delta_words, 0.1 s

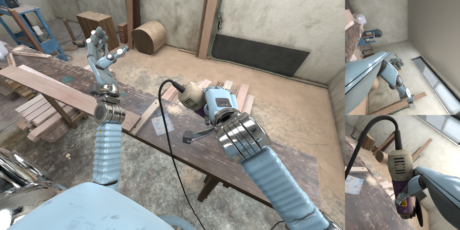R 118 371 326, 3 98 19, 6 -19 98, 59, tips 17 53 129, 25 128 128, 7 130 128, -12 128 122, -27 126 106. L -200 213 496, 62 -50 60, 74 14 -65, 108, tips 16 -23 126, 25 -155 127, 7 -155 127, -11 -156 122, -28 -156 103. Camera 550, 0 77 64, 100 0 0

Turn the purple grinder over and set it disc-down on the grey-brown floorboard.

R left 23 up 27 away 15 tipaway 1 tipleft 9 close 15t500519498i499482498m500490499r501497500l500500500 L right 9 down 14 near 6 tipaway 1 cw 5 tipleft 1
